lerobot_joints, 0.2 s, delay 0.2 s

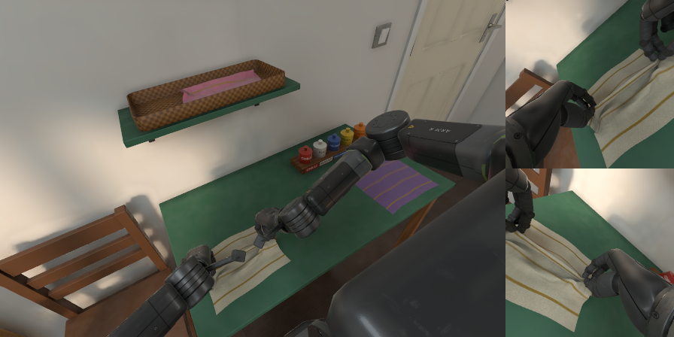R joints 69 18 -108 108 22 -75 104, 390 23 794, 0 7 -100, 99 11 1, 0, tips 16 46 122, 24 55 125, 3 52 123, -10 43 56, -22 42 51. L joints 40 60 -75 122 19 -58 71, 381 206 793, -1 -6 -100, -99 11 1, 0, tips 18 -52 120, 24 -62 126, 5 -52 123, -10 -43 56, -22 -41 51. Torso joints 322. Base. Camera 46 190 1416, 69 -30 -66, -48 -87 -10
{"right_j1.pos": 69.3, "right_j2.pos": 17.9, "right_j3.pos": -108.5, "right_j4.pos": 108.1, "right_j5.pos": 22.0, "right_j6.pos": -75.4, "right_j7.pos": 103.5, "right_grip.pos": 0, "right_thumb_x.pos": 16.1, "right_thumb_y.pos": 46.2, "right_thumb_z.pos": 121.6, "right_index_x.pos": 24.2, "right_index_y.pos": 55.3, "right_index_z.pos": 124.6, "right_middle_x.pos": 3.5, "right_middle_y.pos": 51.7, "right_middle_z.pos": 123.0, "right_ring_x.pos": -10.1, "right_ring_y.pos": 43.1, "right_ring_z.pos": 56.0, "right_little_x.pos": -21.8, "right_little_y.pos": 41.6, "right_little_z.pos": 51.2, "left_j1.pos": 40.0, "left_j2.pos": 60.0, "left_j3.pos": -75.5, "left_j4.pos": 122.1, "left_j5.pos": 18.7, "left_j6.pos": -57.8, "left_j7.pos": 71.4, "left_grip.pos": 0, "left_thumb_x.pos": 18.5, "left_thumb_y.pos": -52.0, "left_thumb_z.pos": 119.5, "left_index_x.pos": 24.0, "left_index_y.pos": -62.3, "left_index_z.pos": 125.8, "left_middle_x.pos": 5.5, "left_middle_y.pos": -52.1, "left_middle_z.pos": 123.1, "left_ring_x.pos": -9.7, "left_ring_y.pos": -42.5, "left_ring_z.pos": 55.9, "left_little_x.pos": -21.8, "left_little_y.pos": -41.5, "left_little_z.pos": 51.2, "t1.pos": 322.2, "forward.pos": 0.0, "left.pos": 0.0, "turn_left.pos": 0.0}

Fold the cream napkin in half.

{"right_j1.pos": 70.5, "right_j2.pos": 18.5, "right_j3.pos": -108.6, "right_j4.pos": 109.5, "right_j5.pos": 22.6, "right_j6.pos": -75.3, "right_j7.pos": 104.2, "right_grip.pos": 0, "right_thumb_x.pos": 18.5, "right_thumb_y.pos": 66.8, "right_thumb_z.pos": 111.3, "right_index_x.pos": 20.7, "right_index_y.pos": 41.4, "right_index_z.pos": 118.6, "right_middle_x.pos": 4.7, "right_middle_y.pos": 42.1, "right_middle_z.pos": 117.5, "right_ring_x.pos": -10.2, "right_ring_y.pos": 43.4, "right_ring_z.pos": 55.7, "right_little_x.pos": -21.4, "right_little_y.pos": 41.3, "right_little_z.pos": 51.6, "left_j1.pos": 40.7, "left_j2.pos": 61.1, "left_j3.pos": -75.0, "left_j4.pos": 123.1, "left_j5.pos": 20.3, "left_j6.pos": -57.7, "left_j7.pos": 70.7, "left_grip.pos": 0, "left_thumb_x.pos": 18.5, "left_thumb_y.pos": -67.0, "left_thumb_z.pos": 110.5, "left_index_x.pos": 21.0, "left_index_y.pos": -45.3, "left_index_z.pos": 118.8, "left_middle_x.pos": 5.1, "left_middle_y.pos": -43.7, "left_middle_z.pos": 117.6, "left_ring_x.pos": -9.8, "left_ring_y.pos": -42.5, "left_ring_z.pos": 56.0, "left_little_x.pos": -21.4, "left_little_y.pos": -41.2, "left_little_z.pos": 51.5, "t1.pos": 321.7, "forward.pos": 0.1, "left.pos": 0.0, "turn_left.pos": 0.0}
